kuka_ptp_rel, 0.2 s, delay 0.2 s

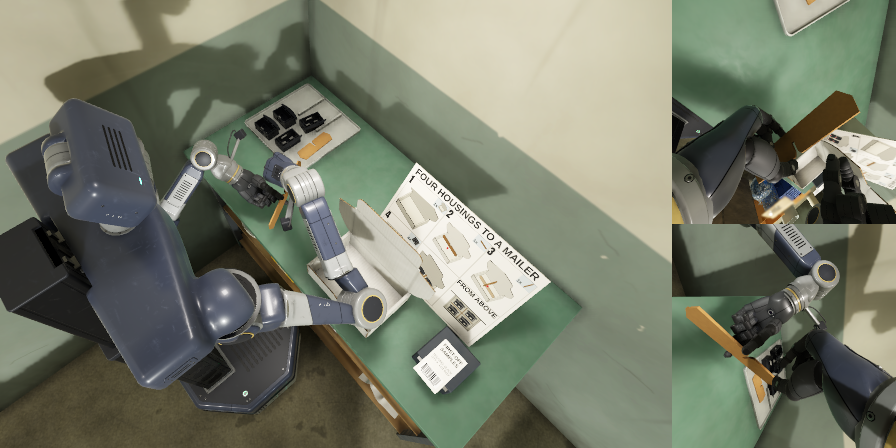R joints 26 63 -62 114 74 -73 -54, 405 54 1026, 55 28 -79, -45 90 0, 7, tips 15 31 125, 15 62 126, 6 44 74, -10 40 66, -21 39 60. L joints -21 -6 24 132 45 -93 114, 368 46 952, 30 -95 -7, -26 -15 95, 24, tips 15 -20 124, 15 -75 125, 6 -44 67, -10 -41 60, -21 -40 54. Torso joints 550. Base. Camera 93 -473 1906, 32 33 -89, 75 -66 2

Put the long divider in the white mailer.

R: PTP_REL {A1 -0.25, A2 -0.99, A3 -0.86, A4 -0.30, A5 -1.17, A6 0.63, A7 -0.41}
R: GRIP(7.6)
L: GRIP(9.4)
